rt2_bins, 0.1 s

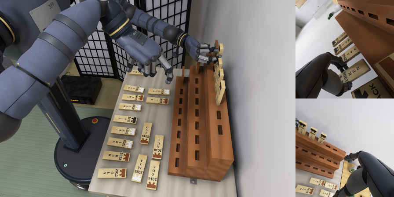R 541 -102 1205, 0 -1 -100, 100 0 0, 96, tips 15 -12 123, 24 105 124, 6 106 125, -10 40 67, -21 39 59. L 704 230 1065, 98 20 -1, -20 98 1, 30, tips 15 -24 124, 24 -69 125, 6 -69 125, -10 -43 55, -22 -41 50. Base. Camera 708 -489 1585, -27 60 -76, 93 36 -5

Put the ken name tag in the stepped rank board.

0 128 128 128 128 128 128 0 128 128 128 128 128 128 128 128 128 128 128 128 128 128 128 128 128 126 128 128 128 215 128 128 128 128 128 128 128 128 128 128 128 128 128 128 128 128 128 128
